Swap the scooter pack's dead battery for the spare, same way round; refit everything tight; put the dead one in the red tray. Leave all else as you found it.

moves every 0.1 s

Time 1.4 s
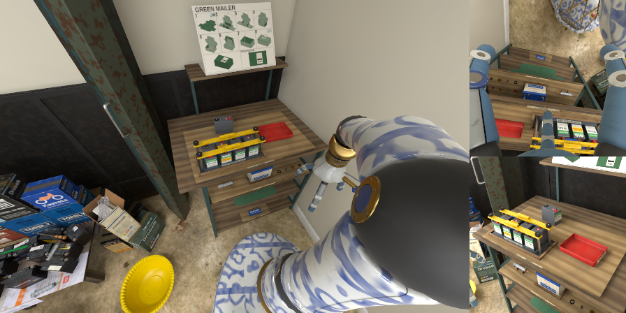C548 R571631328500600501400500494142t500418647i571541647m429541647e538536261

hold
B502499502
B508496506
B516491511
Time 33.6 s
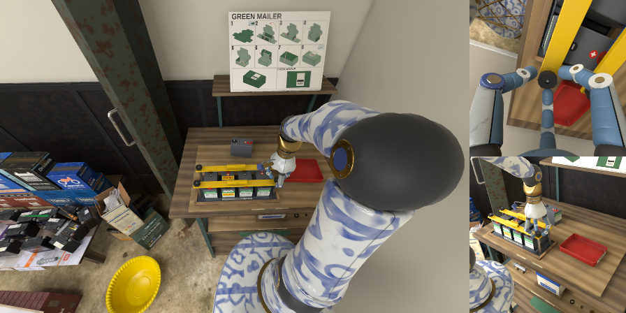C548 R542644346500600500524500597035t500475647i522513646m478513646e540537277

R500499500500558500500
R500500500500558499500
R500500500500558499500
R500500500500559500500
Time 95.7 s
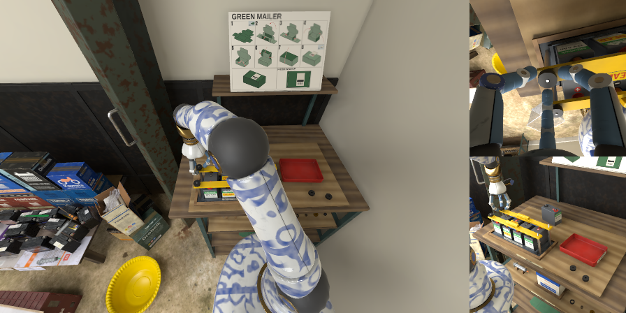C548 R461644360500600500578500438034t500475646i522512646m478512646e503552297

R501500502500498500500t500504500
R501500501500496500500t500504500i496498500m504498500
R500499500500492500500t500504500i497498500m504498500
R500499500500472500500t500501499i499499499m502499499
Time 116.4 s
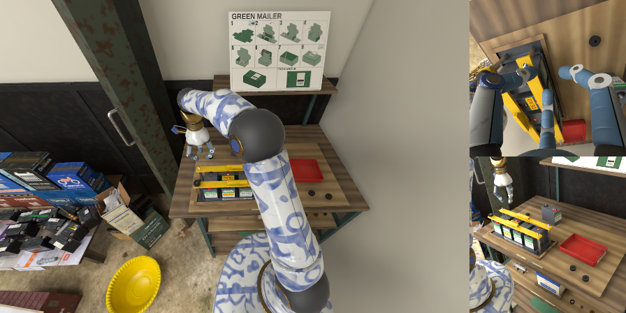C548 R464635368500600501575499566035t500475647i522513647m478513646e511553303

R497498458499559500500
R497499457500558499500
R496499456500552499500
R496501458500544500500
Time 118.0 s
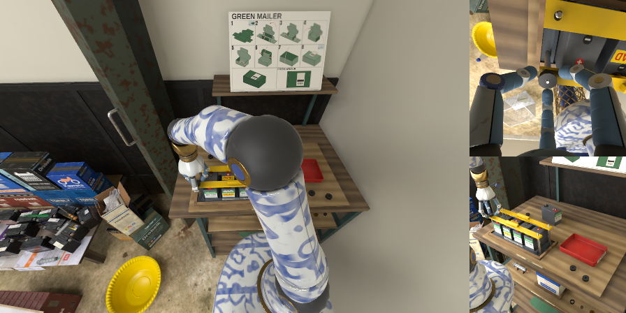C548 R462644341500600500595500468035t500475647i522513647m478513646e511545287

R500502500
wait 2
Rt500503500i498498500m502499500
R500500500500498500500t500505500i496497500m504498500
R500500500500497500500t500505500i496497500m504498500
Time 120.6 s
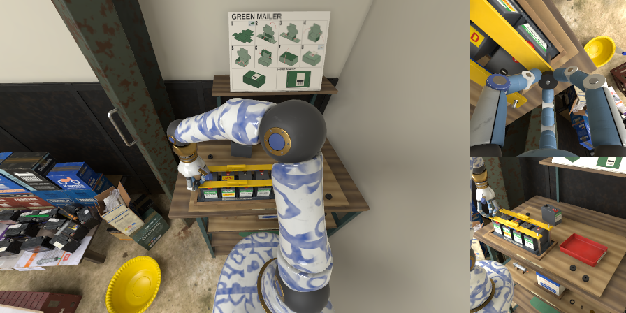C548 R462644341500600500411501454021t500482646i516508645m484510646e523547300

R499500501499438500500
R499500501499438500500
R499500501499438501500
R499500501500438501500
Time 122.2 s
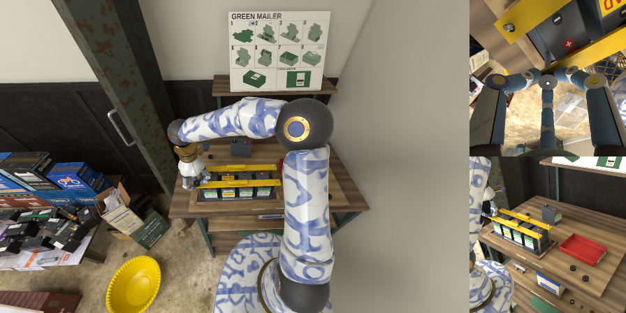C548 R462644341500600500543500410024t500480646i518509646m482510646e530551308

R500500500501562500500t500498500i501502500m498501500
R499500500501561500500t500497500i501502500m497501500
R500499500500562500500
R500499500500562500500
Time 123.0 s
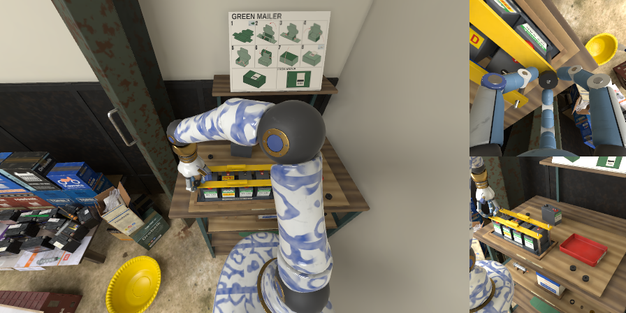C548 R462644341501600500402501478032t500476646i520512646m479512646e521546298

R500499500500562500500
R500500500500561500500t500499501i501501501
R500500500501562500500
R500500500501562500500
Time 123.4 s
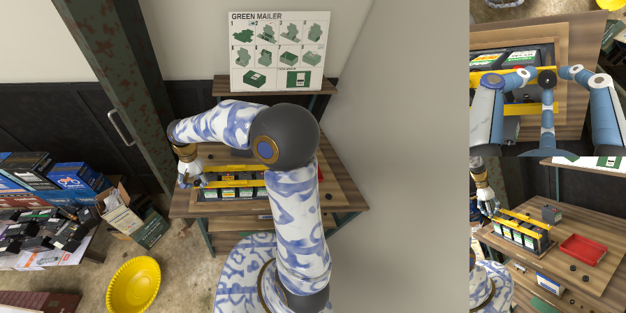C548 R462644341500600500422500563035t500475647i522513647m478513646e518545295

R501500499501562500500
R501500500500562500500
R500499500500561500500
R500500500501561500500
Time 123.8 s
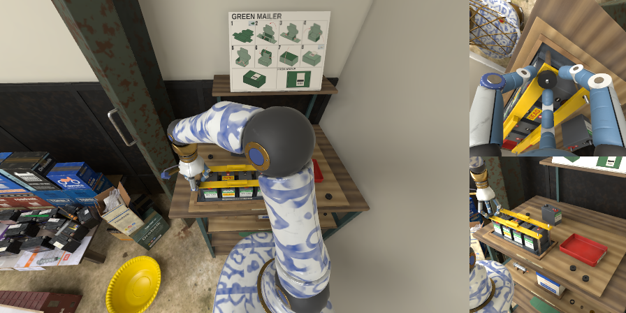C548 R462644341500600500501500600035t500475647i522513647m478513646e516545292

R500500500501561500500
R501500500501562500500
R500500500501562500500
R500500500500562500500
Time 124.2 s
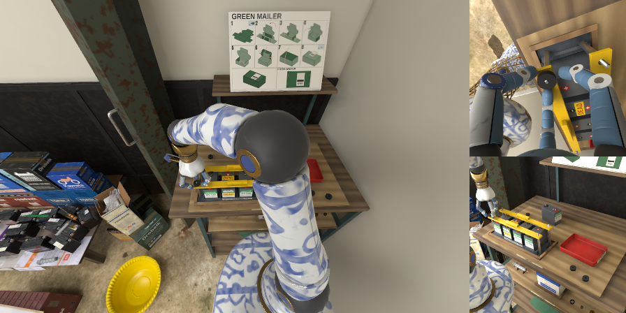C548 R462644341500600500578500562035t500475647i522513647m478513646e513545289

R500499500500562500500
R500500500501562499500
R500500499501558499500
R500500499500537500500
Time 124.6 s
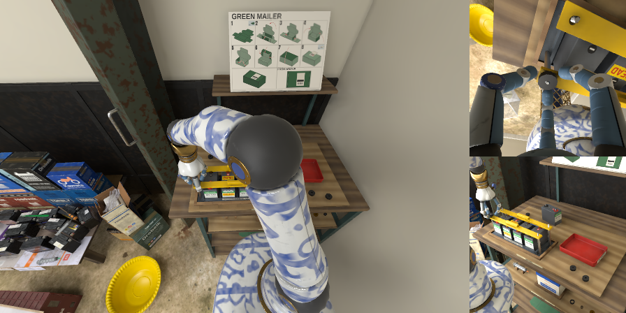C548 R462644341500600500598500479035t500475647i522513647m478513646e510545287

hold
R500500501500502500500
R500500500
hold
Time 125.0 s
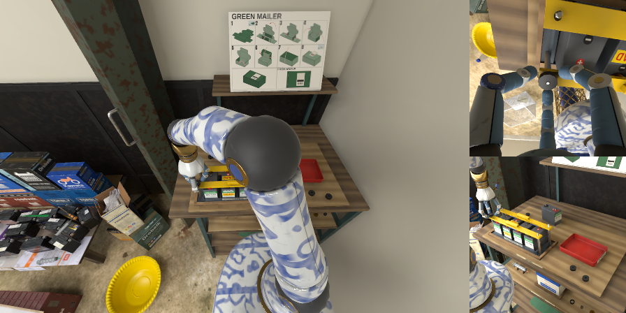C548 R462644341500600500595500467035t500475647i522513647m478513646e510545287

Rt500504500i497498500m502499501
R500499500500499500500t500506500i495497500m503498501
R500499500500498500500t500506499i499499499m504498500
R501499499500496500500m505497499
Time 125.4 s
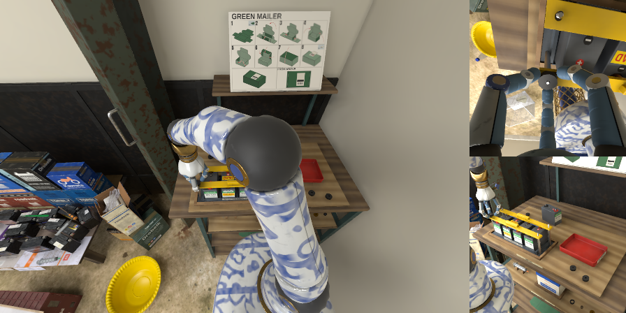C548 R462644341500600500595500469028t500480647i521511647m481511647e510545287

R501500499500492500500t500502499i495498498
R500500500500473500500t500507497i489494496m508496496
R500500500500452500500t500512495i484491493m512493493
R501499500500441500500m513493493
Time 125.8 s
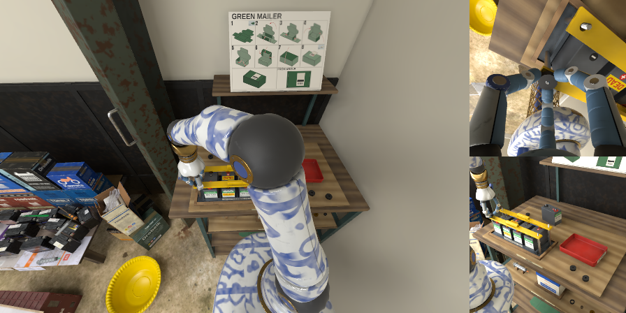C548 R462644341500600500599500517021t500481646i516509645m483509646e511545288

R501499500499439500500t500512494i487492493m514492492
R501499499499438500500t500514494i486492493m515491492
R501499499499438500500
R501499500499438500500t500513494
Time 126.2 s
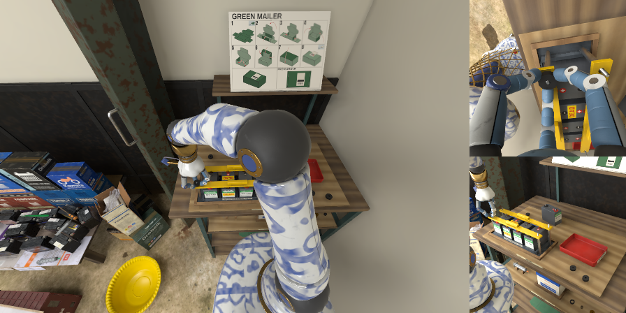C548 R462644341500600500558500581021t500482646i516508645m484510646e514545290

R501499500499438500500i484493492
R501499500499439500500
R501499500499439500500
R501499501499438500500e510501509
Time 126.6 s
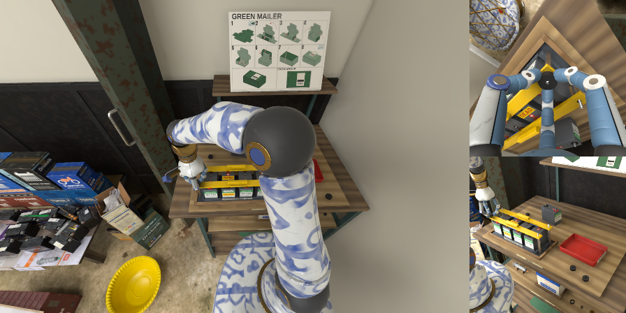C548 R462644341501600500463500593021t500482646i515509645m483509646e516545292

R501499501499438500500
R501499501499438501500
R501499501500438501500
R501499501500439500500
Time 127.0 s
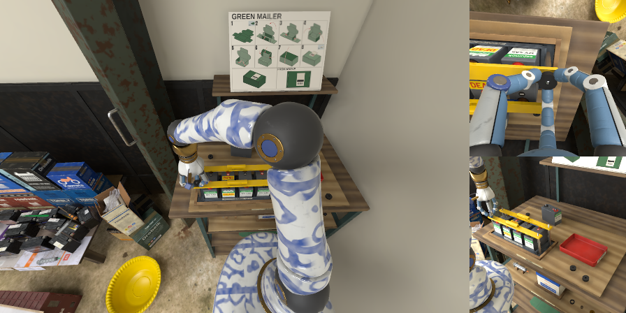C548 R462644341500600500404500529021t500482646i516509645m483509646e520545296

R500499501500439500500
R500499501499439500500
R500499501499438500500
R500499501500438500500
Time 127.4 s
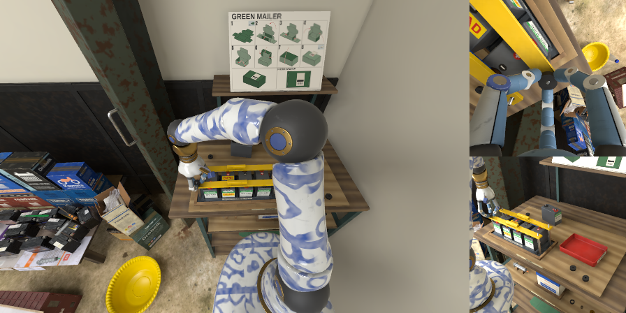C548 R462644341500600500412500453021t500482646i515509645m483509646e523547299

R500499501500439500500
R500499500499438500500
R499499500499438500500
R499499500500439500500
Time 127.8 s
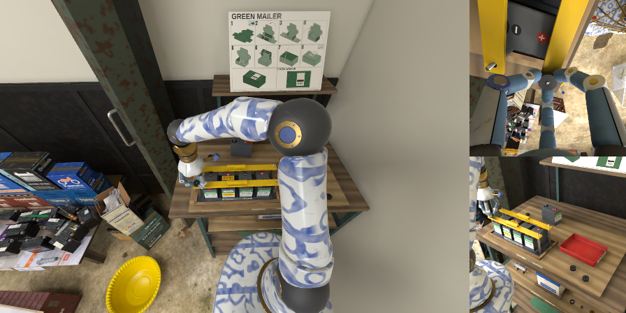C548 R462644341500600500492500400021t500482646i515509645m483509646e527548304

R500499500500439500500
R500499499499438500500
R500499499499443500500
R500499499500463500500
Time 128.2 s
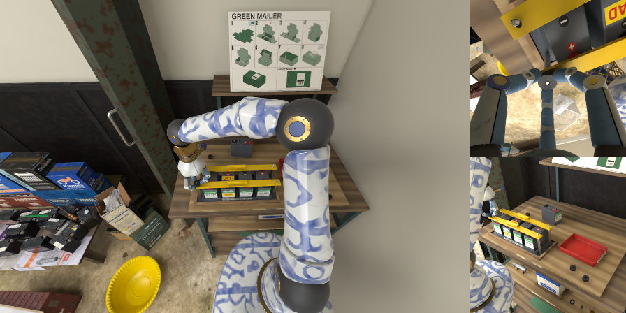C548 R462644341500600500568500427021t500482646i515509645m483509646e531551309

R500499499500485500500
hold
hold
R500499499500502500500t500510496i489494494m512493494
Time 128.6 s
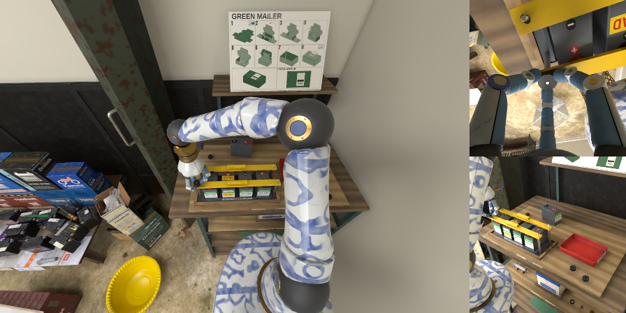C548 R462644341500600500572500431021t500482646i515509645m483509646e532552310

R500499499500507500500t500503498i496498498m504497498
R500499499500527500500t500499500i500501500m499500500
R500499499500548500500t500499500i501501500m499500500
R500500499501559500500t500499500i501502500m498501500
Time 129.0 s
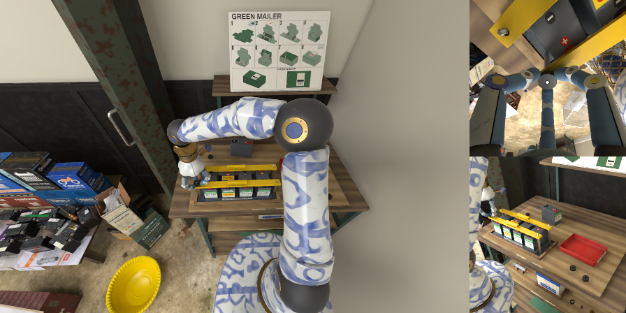C548 R462644341500600500533500406025t500479646i518509646m482510646e530550308

R500500500501562500500t500498500i501502500m498501500
R500499500501563500500t500496500i502502500m496502500
R500499500500562500500m497501500
R500500500500562500500i502501500m499501500
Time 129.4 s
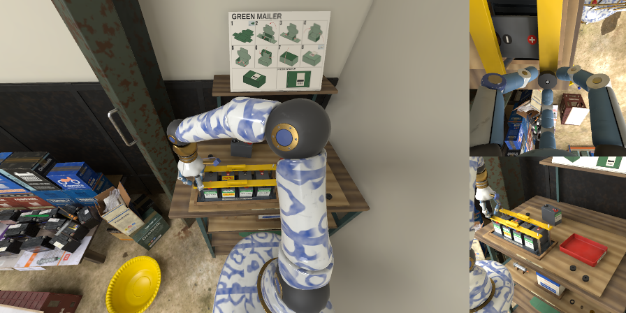C548 R462644341500600500447500415032t500476647i520511646m478512646e525547302

R500500500501562500500t500499500i502501500m500501500
R500500500501562500500t500499500m500501500
R500500500501561500500
R500499501500561500500
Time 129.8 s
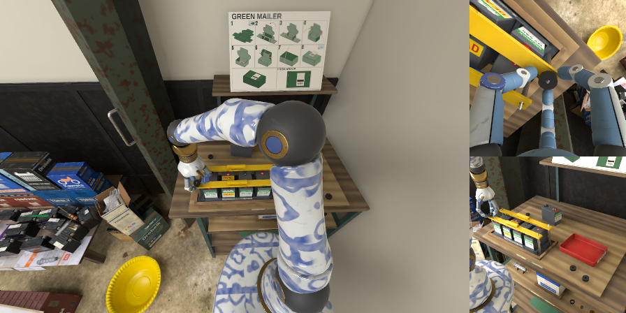C548 R462644341500600501401500489034t500475647i521512646m478513646e522546298

R500499500500562500500
R501500500500562500500i501501500
R500500500501562500500
R500500500501562500500
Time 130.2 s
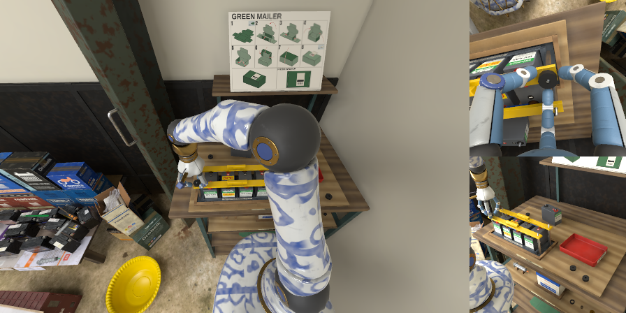C548 R462644341500600500430500571034t500475647i522513646m478513646e518545294

R500500499500562500500
R500500499500562500500
R500499500501562499500
R500499500501561499500
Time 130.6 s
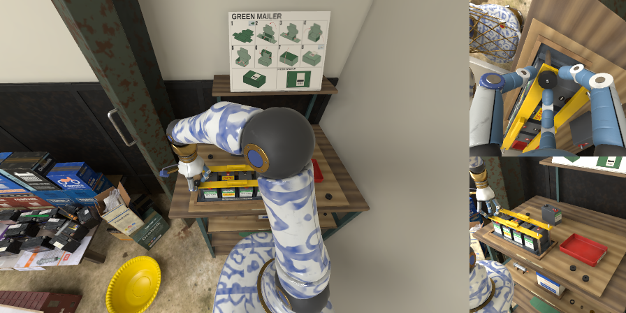C548 R462644341501600500511500599035t500475647i522513646m478513646e516545292

R500500500501561500500
R501500500501562500500
R501500500500562500500
R500500500501562500500
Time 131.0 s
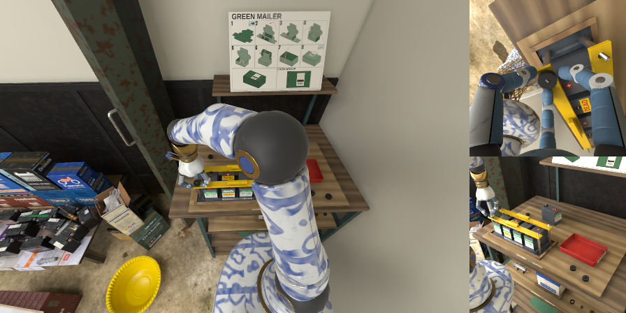C548 R462644341500600500585500553035t500475647i522513646m478513646e513545289

R500500500501562500500
R500500500501562500500
R500500500501557500500
R500500500500536500500
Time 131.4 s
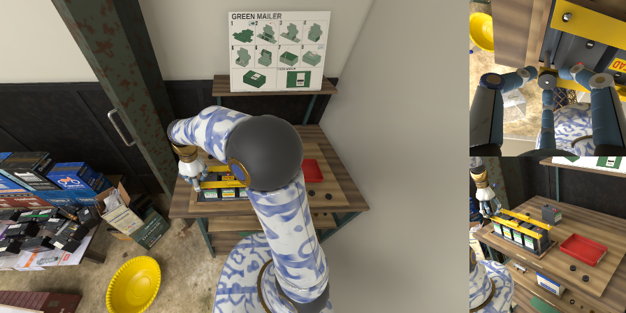C548 R462644341500600500598500480035t500475647i522513646m478513646e511545287

R500499500500514500500
R500499500
hold
Rt500503500i499499500m501499500
R500500500500499500500t500505500i497498500m503498500
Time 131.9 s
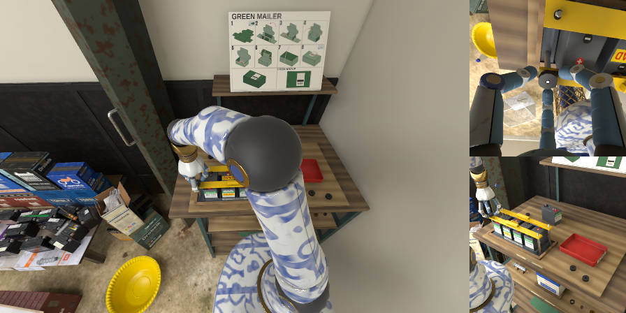C548 R462644341500600500595500468034t500475647i522513646m478513646e510545286

R500500500500498500500t500505500
R500500500500497500500t500505500i497498500m503498500
R500500500500492500500i497498500m503498500
R501500500500472500500t500499500i497498501m503498501
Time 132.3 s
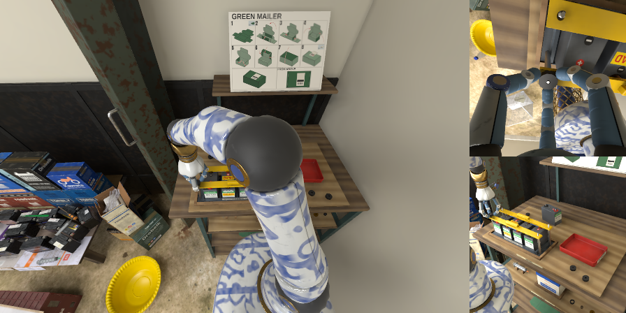C548 R462644341500600500596500473025t500480647i519511646m482510646e510545287

R501500499499451500500t500501499i499499500m501500500
R501500500499441500500t500507497i495497497m506497497
R500499501500439500500t500513495i488493493m513493493
R500499500500438501500t500515493i484490491m517491490
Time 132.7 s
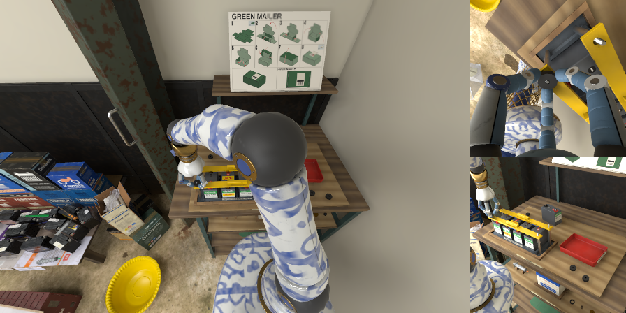C548 R462644341501600500588499548022t500481646i516511646m483509646e513545289

R500499500499438501500i486489492
R500499500499439500500
R500499500500439500500
R500499500499439500500i487489492
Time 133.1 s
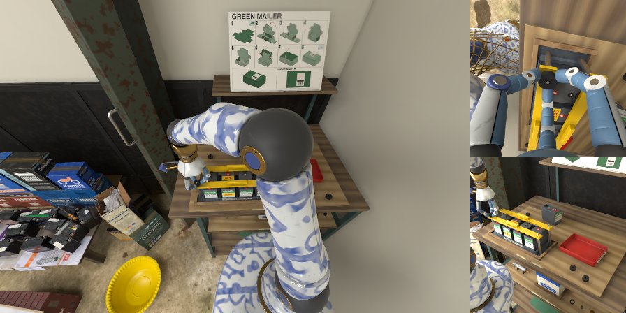C548 R462644341500600500517500598021t500482646i515511645m484509646e515545291

R500499500499438500500
R500499500499439500500e509501509
R500499500500438500500
R500499500499438500500
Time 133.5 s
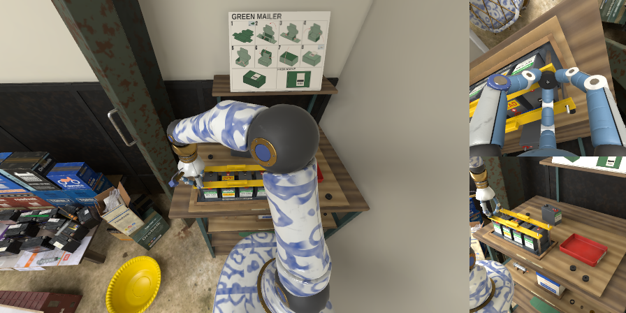C548 R462644341500600500434500575021t500482646i515511645m484509646e518545294

R500498500499439500500
R500499500499439500500
R500499500500438500500
R500499500499438500500
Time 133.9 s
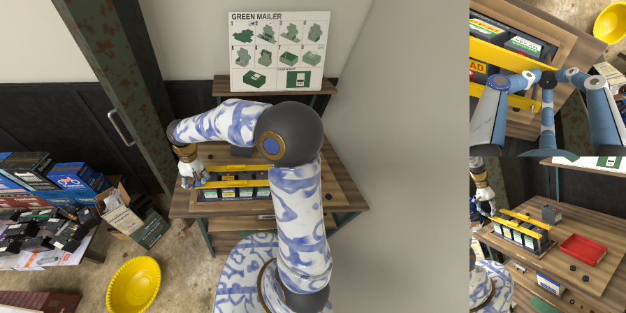C548 R462644341500600500400501496021t500482646i516511645m484509645e521546297

R500499499499439500500
R501499500499439500500
R501499500499438500500
R501499500499439500500i488488492m515491492
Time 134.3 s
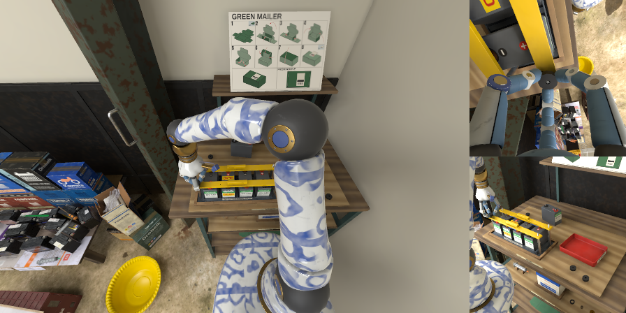C548 R462644341501600500440500420021t500482646i515511645m484509645e525547301

R501499500500439501500
R501499500500438501500
R501499500499438500500
R500499500499438500500
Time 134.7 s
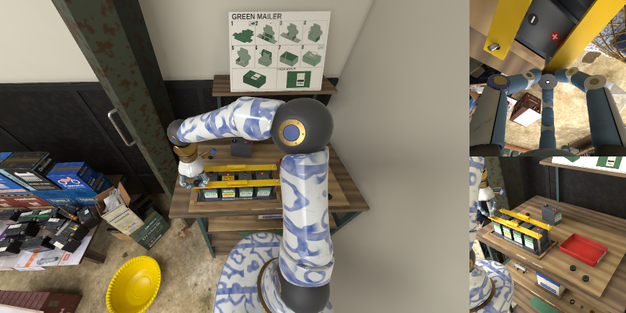C548 R462644341500600500525500403021t500482646i516510645m484509646e529549306

R500499500500443500500
R501499500500463500500
R501499500500486500500
hold
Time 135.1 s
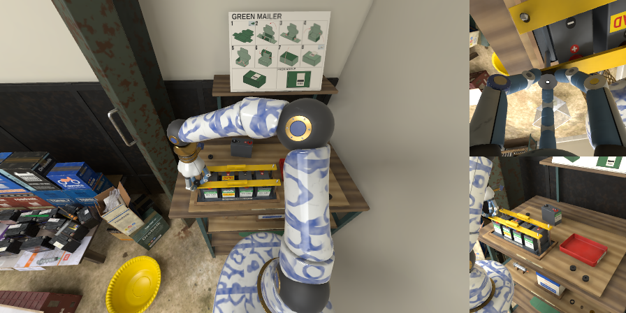C548 R462644341500600500572500431021t500482646i516510645m484509646e532552310

hold
R500499500500501500500t500511495i491491494m511493494
R500499500500506500500t500504498i497497498m504498498
R500499500500527500500t500499500i501500500m499500500
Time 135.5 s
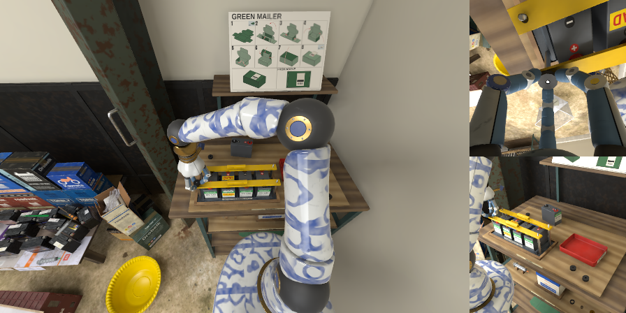C548 R462644341500600500570500429022t500481646i516510645m483510646e532551310

R501499500500549500500t500499500i501501500m499500500
R501499500500559500500t500498500i501501500m499500500
R500499500500561500500t500498500i502501500m498500500
R500500500500562499500t500497500i503502500m497501500
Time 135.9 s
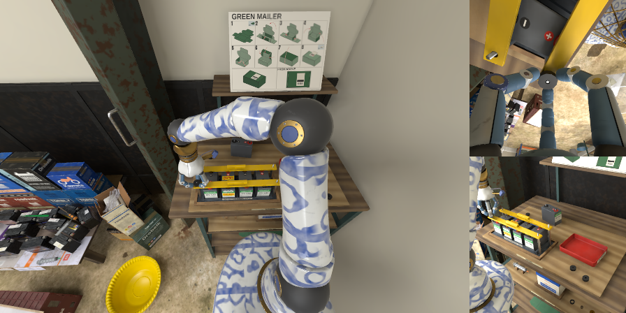C548 R462644341500600500488500401027t500478646i518512646m481511646e528548304

R500500500501562499500i502501500
R500499500501562500500t500497500
R500499500501561500500i502500501m499501500
R500500500500561500500m499501500
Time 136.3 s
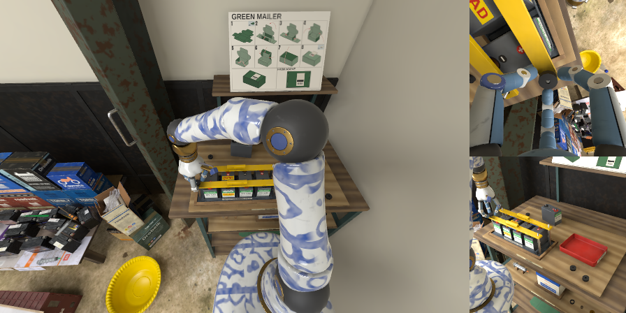C548 R462644341500600500421500438032t500475647i520512646m479512646e523546299

R500500500500562500500
R500500500501562500500
R500500499501562500500
R500500500500562500500
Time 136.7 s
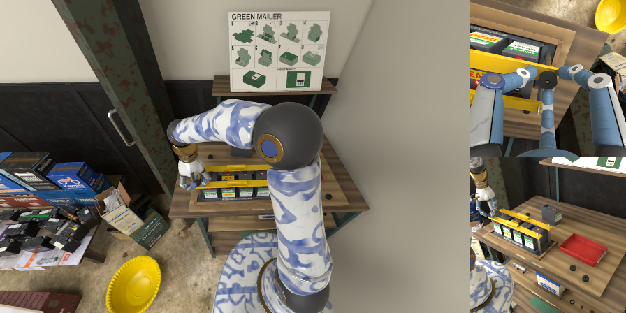C548 R462644341500600501403500523034t500475646i521512647m478513646e520545296

R500499500500561500500
R500499500500561500500i501501500
R500500500501561500500
R501500500501562500500
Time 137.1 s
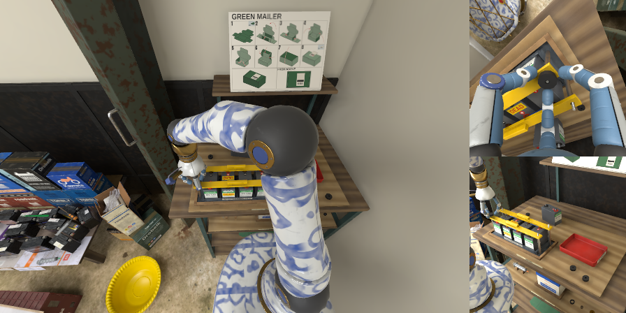C548 R462644341500600500456500590034t500475646i522513647m478513646e517545293

R501500500500562500500
R500500500500562500500
R500500500500562500500
R500500500501562499500
